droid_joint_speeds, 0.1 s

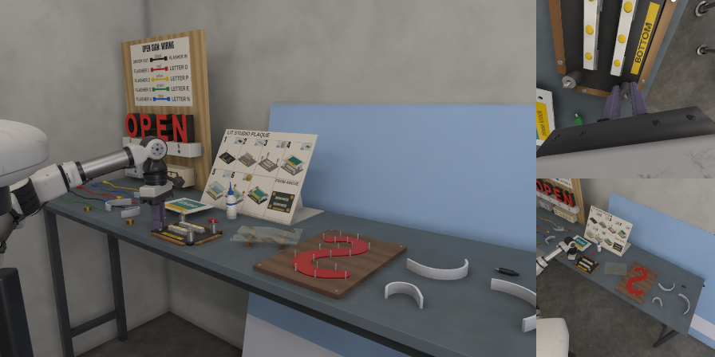R joints -21 103 81 74 79 102 47, 805 -176 29, 0 0 -100, -98 22 0, 18. Torso joints 420. Base. Camera -365 -531 406, 98 3 -21, 2 -100 -2

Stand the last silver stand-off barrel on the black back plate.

[0.00, -0.01, 0.00, 0.00, 0.01, -0.02, 0.00, 0.75, 0.000, 0.000, 0.000, 0.00]
